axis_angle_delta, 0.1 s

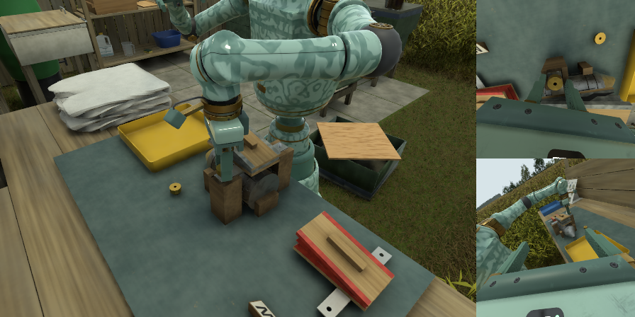R 402 -58 1236, 5 98 -21, 99 -8 -13, 110. L 513 476 1033, 1 0 -100, -17 -98 0, 37. Base. Camera 683 891 1397, -35 -71 -61, -90 44 0

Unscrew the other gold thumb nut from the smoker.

right position: 0.0 0.0 0.0
left position: 0.0 0.0 0.0; rotation: 0.00 0.00 -1.00 30.0
base: 0.0 0.0 0.0
